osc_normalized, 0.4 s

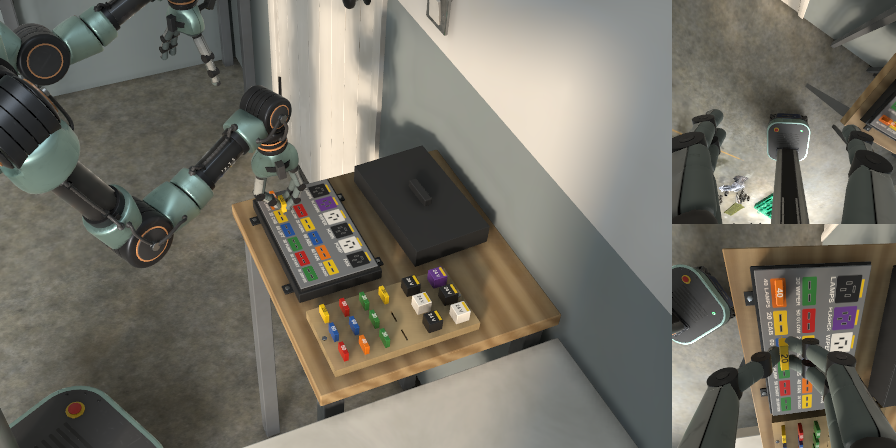R 533 -272 76, 9 -4 -100, 89 -44 9, 2, tips 0 -10 144, 12 9 146, -12 9 146. L 617 70 196, 0 0 -100, 0 -100 0, 126, tips 0 75 145, 12 -74 147, -12 -74 147. Base. Camera -318 -1155 1243, 53 46 -71, 66 -75 1

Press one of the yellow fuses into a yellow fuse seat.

[0.012, 0.125, -0.116, -0.013, -0.006, -0.001, 1.00, 0.000, 0.000, 0.000, 0.000, 0.000, 0.000, 0.000, 0.000, 0.000, 0.000, 0.002, 0.000, 0.000, 0.000, 0.000, -1.00, 0.000, 0.000, 0.000, 0.000, 0.000, 0.000, 0.000, 0.000, 0.000, 0.000, 0.000, 0.000]
